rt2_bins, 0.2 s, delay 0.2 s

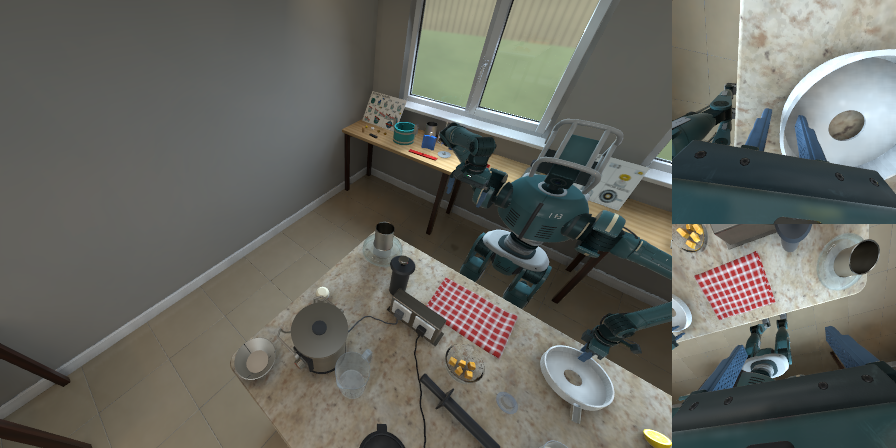R 355 -218 486, 0 0 -100, 0 -100 0, 110. L 319 392 33, 6 3 -100, 100 3 6, 34. Base. Camera 1278 53 1161, -49 -53 -69, -71 70 -3

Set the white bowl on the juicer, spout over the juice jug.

0 128 128 128 128 128 128 0 128 128 127 128 128 128 176 128 128 128
